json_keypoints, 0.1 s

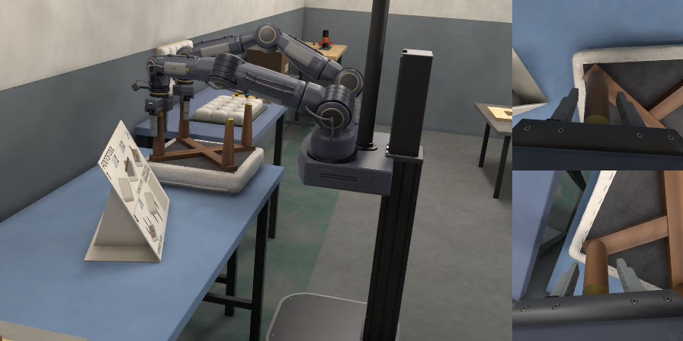R 665 -153 183, 0 0 -100, -52 85 0, 58. L 665 95 181, 0 0 -100, -13 -99 0, 58. Base. Camera -107 1960 734, 21 -92 -32, -97 -24 6
{"right": {"points": [665.0, -153.0, 303.2, 685.7, -186.0, 183.2, 645.1, -119.6, 183.2]}, "left": {"points": [665.6, 94.1, 300.7, 660.0, 56.0, 180.6, 670.5, 133.2, 180.9]}, "base": [0.0, 0.0, 0.000]}

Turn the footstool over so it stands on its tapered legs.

{"right": {"points": [660.3, -157.0, 303.5, 689.9, -183.4, 183.8, 643.5, -120.9, 183.8]}, "left": {"points": [667.1, 94.7, 300.8, 662.7, 56.1, 180.7, 666.6, 133.9, 180.8]}, "base": [0.1, 0.0, 0.000]}
